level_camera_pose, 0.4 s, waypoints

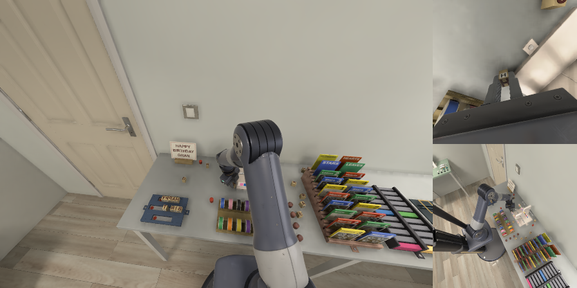R 96 704 472, 25 97 1, 63 -17 76, 17. Base. Camera 730, 0 65 76, 100 0 0
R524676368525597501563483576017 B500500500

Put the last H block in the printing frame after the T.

R522676368524597502560483578000
